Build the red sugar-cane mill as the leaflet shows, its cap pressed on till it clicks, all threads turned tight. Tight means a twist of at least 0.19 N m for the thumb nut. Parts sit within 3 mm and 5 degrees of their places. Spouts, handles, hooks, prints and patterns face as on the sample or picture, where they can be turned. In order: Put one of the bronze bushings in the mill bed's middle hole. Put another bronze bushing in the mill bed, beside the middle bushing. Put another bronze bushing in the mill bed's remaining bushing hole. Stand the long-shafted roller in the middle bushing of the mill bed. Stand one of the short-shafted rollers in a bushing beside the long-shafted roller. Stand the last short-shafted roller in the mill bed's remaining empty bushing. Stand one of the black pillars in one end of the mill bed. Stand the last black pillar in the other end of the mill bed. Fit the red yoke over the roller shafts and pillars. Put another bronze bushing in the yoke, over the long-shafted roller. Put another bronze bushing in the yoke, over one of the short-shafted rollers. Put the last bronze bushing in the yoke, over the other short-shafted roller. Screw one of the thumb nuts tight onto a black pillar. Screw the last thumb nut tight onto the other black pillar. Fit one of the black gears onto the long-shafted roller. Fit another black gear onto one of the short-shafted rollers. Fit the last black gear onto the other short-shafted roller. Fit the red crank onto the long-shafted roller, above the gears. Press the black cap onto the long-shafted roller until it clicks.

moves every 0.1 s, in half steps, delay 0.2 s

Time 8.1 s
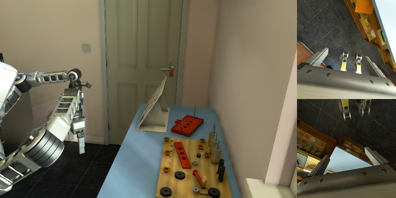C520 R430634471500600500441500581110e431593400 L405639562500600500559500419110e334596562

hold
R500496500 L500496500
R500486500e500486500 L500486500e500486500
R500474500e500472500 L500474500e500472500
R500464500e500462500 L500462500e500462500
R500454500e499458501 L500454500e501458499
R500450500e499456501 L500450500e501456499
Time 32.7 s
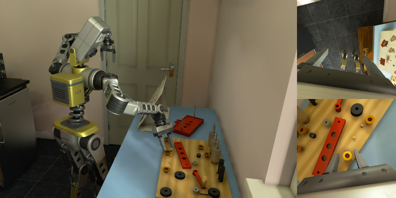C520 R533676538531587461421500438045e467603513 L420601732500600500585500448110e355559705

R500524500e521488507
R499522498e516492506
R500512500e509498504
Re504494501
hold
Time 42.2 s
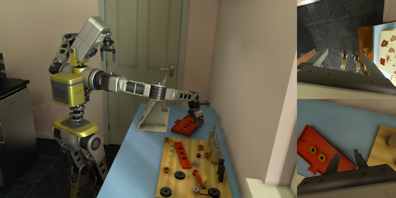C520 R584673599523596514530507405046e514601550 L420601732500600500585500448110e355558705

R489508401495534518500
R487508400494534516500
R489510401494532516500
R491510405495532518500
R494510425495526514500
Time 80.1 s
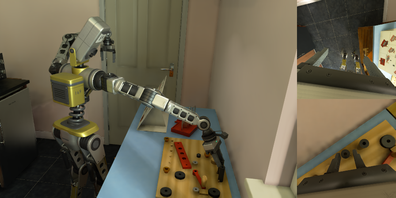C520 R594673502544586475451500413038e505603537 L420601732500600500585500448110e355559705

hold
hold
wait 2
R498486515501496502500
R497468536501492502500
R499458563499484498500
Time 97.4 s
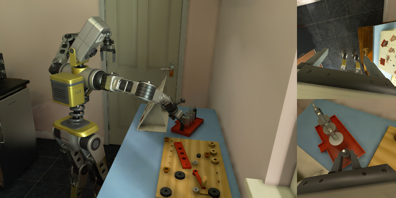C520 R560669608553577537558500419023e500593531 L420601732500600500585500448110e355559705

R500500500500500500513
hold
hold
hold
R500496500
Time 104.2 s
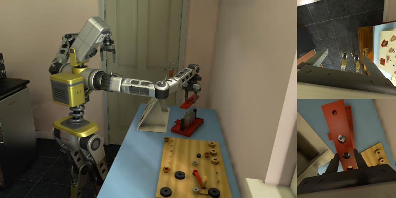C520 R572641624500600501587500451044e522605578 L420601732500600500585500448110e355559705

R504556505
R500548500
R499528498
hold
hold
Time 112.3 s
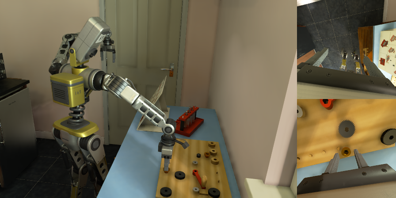C520 R528679501501600501483501401046e470583515 L420601732500600500585500448110e355559705

R501508502499500502500
R499518502
R499520502
R501518502
R500510500
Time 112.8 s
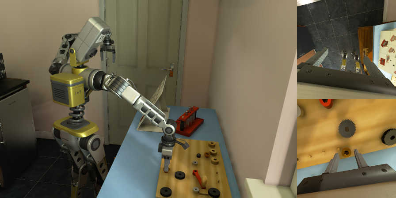C520 R528681501499600500483500401046e471584516 L420601732500600500585500448110e355559705

R500504500
hold
R500500500500500500460
R500500500500500500460
R500500500500500500460
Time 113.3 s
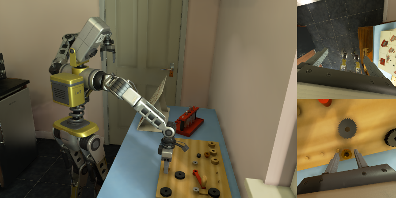C520 R528683501499600500483500401046e472585516 L420601732500600500585500448110e355559705

hold
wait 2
R505486517
R513470540
R524464566
R532466587500498500500e523472516
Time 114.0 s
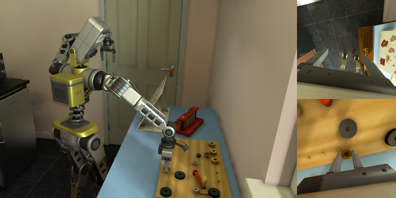C520 R529681504500600500483500401030e472582516 L420601732500600500585500448110e355559705

R535470596e526476518
R535470596500498500500e531480521
R535470596e533484522
R533470599502498499500e533488522
R533470599502496499500e535496522
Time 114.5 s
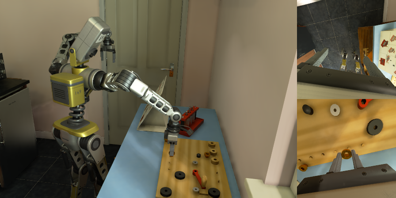C520 R538672528500600499484499401030e480575522 L420601732500600500585500448110e355559705

R535472596e539502522
R535472596500498500500e542508524
R535470598
R535470598500498500500
R535470596
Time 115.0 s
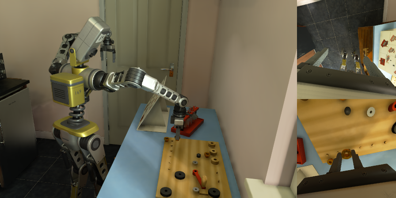C520 R547664555500600499487499401030e491576529 L420601732500600500585500448110e355559705

R535472596500498500500
R535472596
R535470596502498499500
R535470598502496499500
R535470598
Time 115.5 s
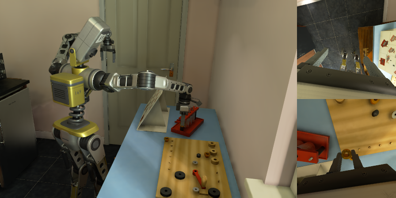C520 R557656582499600499488499401030e504585539 L420601732500600500585500448110e355559705

R535472598500498500500
R537472598499498498500e550588590
R535472598499498498500e542568609
R534472601e533548620
R532480595500496500500
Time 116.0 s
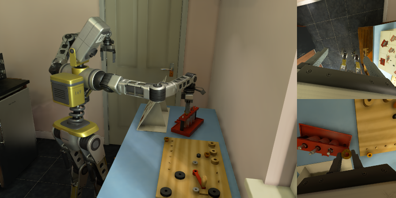C520 R567648609499600500490500400030e518607561 L420601732500600500585500448110e355559705

R528490579
R520498559
R510502530
hold
R502500499
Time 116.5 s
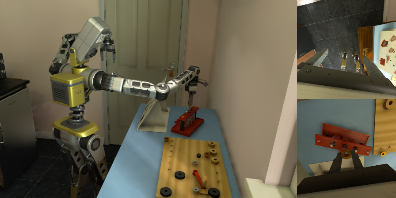C520 R573644630499600500492499400030e522609585 L420601732500600500585500448110e355559705

hold
R500502500
R500514500
R499528498
R499542498
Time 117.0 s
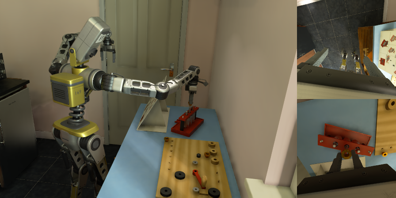C520 R574645630499600500492500400030e522610584 L420601732500600500585500448110e355559705

R500552500
R500546500
R500532500
R498522501
R498520499
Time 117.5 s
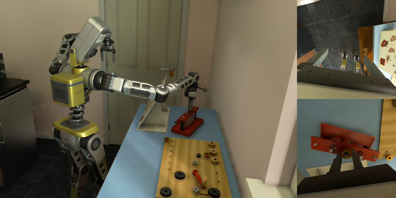C520 R574656630499600500492500400030e521614583 L420601732500600500585500448110e355559705

R500522500
R500526500
R498532499499500502500
R498532499
R498528499
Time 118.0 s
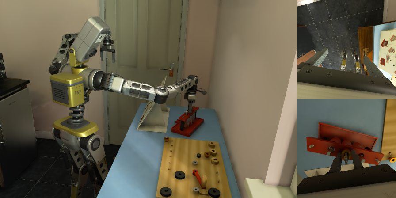C520 R573660630500600500492500400030e520615582 L420601732500600500585500448110e355559705

hold
hold
R500516500499498502500
R502504499500500500510
R502502499500500500509
hold
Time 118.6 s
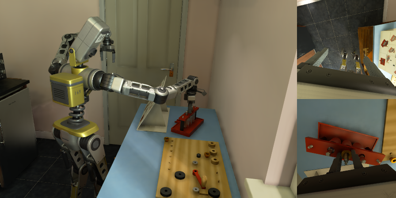C520 R573660630500600501492501400031e520616581 L420601732500600500585500448110e355559705

hold
R500494500
R500472500
R501446496499500498500
R503430474501500496500
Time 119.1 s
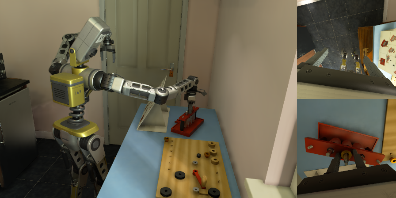C520 R573660630500600501492500400039e521615581 L420601732500600500585500448110e355559705

R507430450500500494507
R512456424499500490500
R515486405499502488500
R517500396498502486500
R517502396498500486500
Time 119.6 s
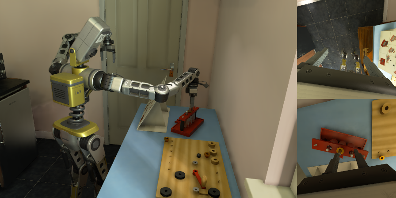C520 R575645617507600500492501400046e520608567 L420601732500600500585500448110e355559705

R515504396498500486500
R515504396498502486500
R515504396499502488500
R515506396499502488500
R516518400499502488500
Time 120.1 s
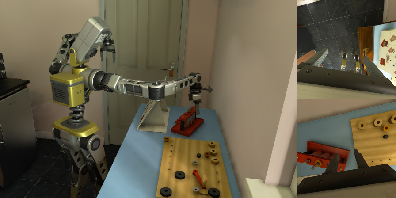C520 R580646588520598498490500400046e510593544 L420601732500600500585500448110e355559705

R515534405499502488500
R515550411499500488500
R514560415499500488500
R513566420499502488500
R512568424499502488500e495512491
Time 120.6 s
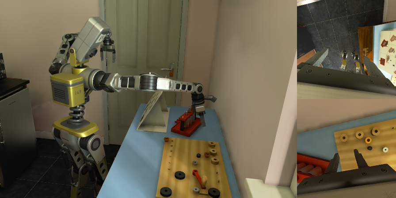C520 R584655562531595497490501401046e502584536 L420601732500600500585500448110e355559705

R513570426497500490500e501522496
R512568430497500490500
R509556442498502492500
R505538457498500494500
R502520479499500496500
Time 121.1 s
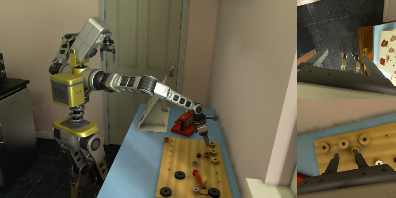C520 R587673541540591495488500401046e503588536 L420601732500600500585500448110e355559705

R500506494
hold
R500500500
R500502500
R498510501
R496520501
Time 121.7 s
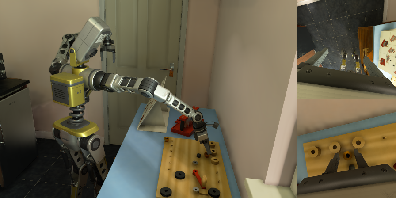C520 R588677537542590495488500401046e503590536 L420601732500600500585500448110e355559705

R498524501
R500520500
R500510500
hold
R500500500
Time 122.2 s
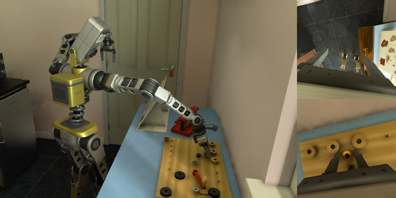C520 R588682537542591495488500401046e505591537 L420601732500600500585500448110e355559705

R500500500501500502460
R500500500501500502460
R500500500500500500460
hold
hold
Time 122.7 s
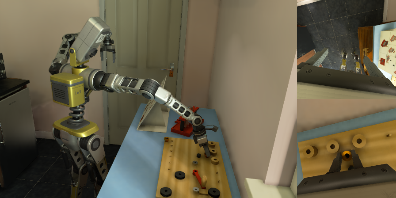C520 R588682537542591495488500401030e505592537 L420601732500600500585500448110e355559705

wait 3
R499484519
R500470544500496500500
R501462572500492500500
R505462594500488500500
R508464604500488500500
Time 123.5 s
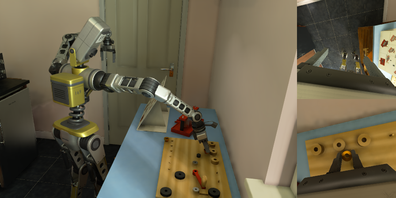C520 R588677546542591496491500400030e504589537 L420601732500600500585500448110e355559705

R506464606502488499500
R504464605502488499500e511518509
R502464605500488500500
R500464606500488500500
R496466605500486500500
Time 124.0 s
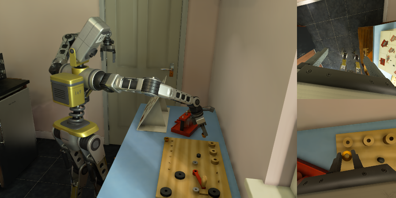C520 R589666575542591501503500400030e507591540 L420601732500600500585500448110e355559705

R494466605502486499500
R492464606502488499500
R489464605500488500500
R487466605500488500500
R485466604500488500500
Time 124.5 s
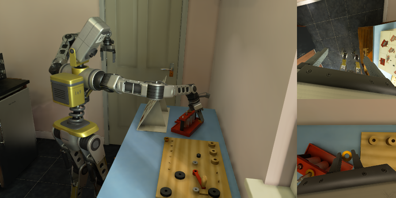C520 R587657604542591506515500401030e513600549 L420601732500600500585500448110e355559705

R485466604500488500500
R483468604500488500500
R482474600500486500500
R486486585500490500500e513512561
R492498562500494500500
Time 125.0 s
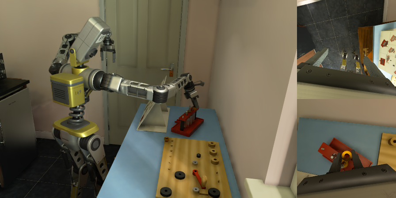C520 R582648632540591511526500404030e520609567 L420601732500600500585500448110e355559705

R496500532
R498502509
R500500500502500499500
hold
hold
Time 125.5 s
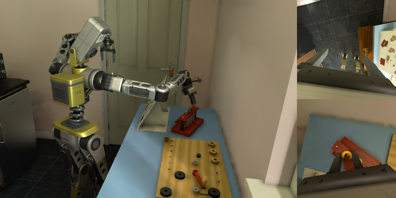C520 R581648641540591513529500404030e521610574 L420601732500600500585500448110e355559705

R498512499
R498526499
R500534500
R500534500
R500530500
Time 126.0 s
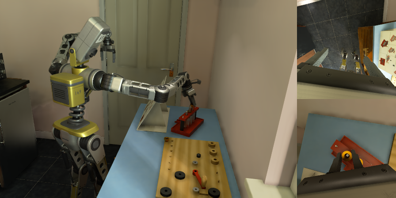C520 R581652641540591513529501404030e520611573 L420601732500600500585500448110e355559705

R499522498
R498520499
R498522499499500502500
R498528499
R498534499
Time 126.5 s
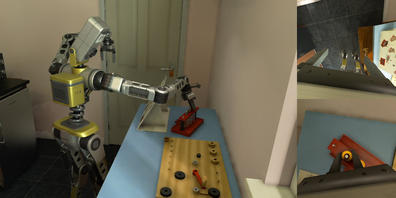C520 R581657641541590513529501404030e520612573 L420601732500600500585500448110e355559705

R495538497
R495540497495500505500
R495536497
hold
hold
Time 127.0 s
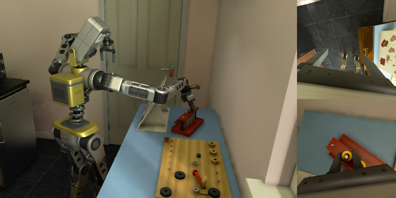C520 R581659641541590513528501404030e520613573 L420601732500600500585500448110e355559705

R498518499499500502500
R499504498498500501510
R500500500498500501509
hold
hold
R499494498
